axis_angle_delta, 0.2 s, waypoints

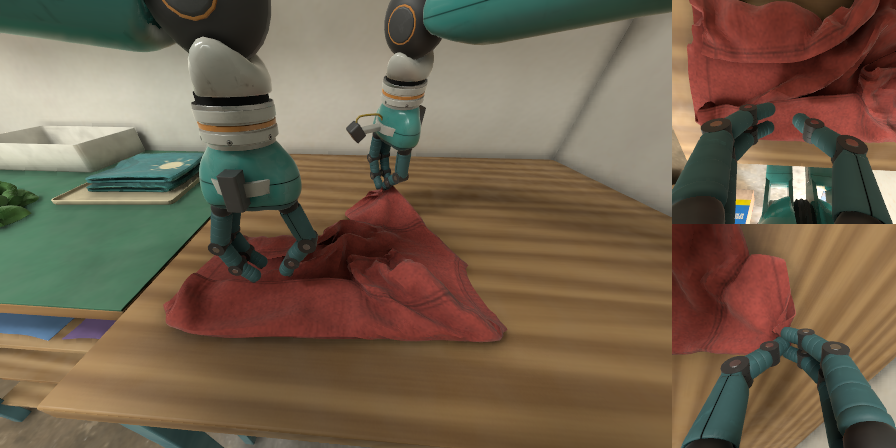R 606 -49 68, 24 0 -97, 84 51 21, 0, tips 0 -2 145, 12 5 147, -12 4 147. L 379 106 56, -1 0 -100, 4 -100 -1, 19, tips 0 18 145, 12 -18 146, -12 -18 146. Base. Head 6 36. Camera 195 9 255, 81 8 -58, 10 -100 0

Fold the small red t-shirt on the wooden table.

right position: 0.0 0.1 0.1; rotation: 0.36 0.92 0.13 0.5; thumb: 0.0 2.7 -1.8; index: 0.0 -2.1 -1.2; middle: 0.0 -2.2 -1.2
left position: 1.8 2.2 0.0; rotation: 0.52 0.80 0.30 0.1; gripper: 2.0; thumb: 0.0 0.1 0.0; index: 0.0 0.0 0.0; middle: 0.0 0.0 0.0
base: 0.0 0.0 0.0
head: -0.3 0.0
